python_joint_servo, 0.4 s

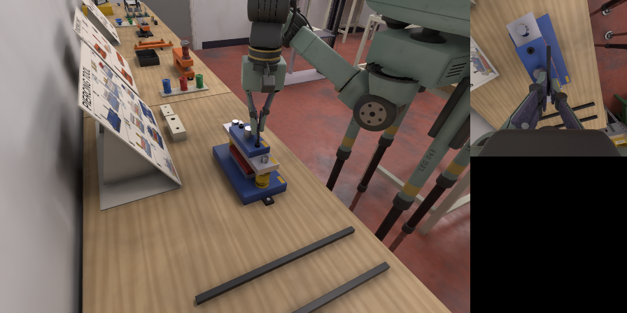R joints 67 113 -62 111 -57 104 -13, 608 -22 164, 1 2 -100, -92 38 0, 5. Torso joints 584. Base. Camera 870 406 477, -33 -69 -64, -91 41 3
arm.servo_j([1.172, 1.979, -1.089, 1.938, -0.997, 1.809, -0.232])
arm.gripper.move(0.005)
torso.move(0.584)
base.move(0.000, 0.000, 0.000)

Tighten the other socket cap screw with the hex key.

arm.servo_j([1.202, 2.033, -1.089, 1.985, -0.951, 1.752, 0.490])
arm.gripper.move(0.000)
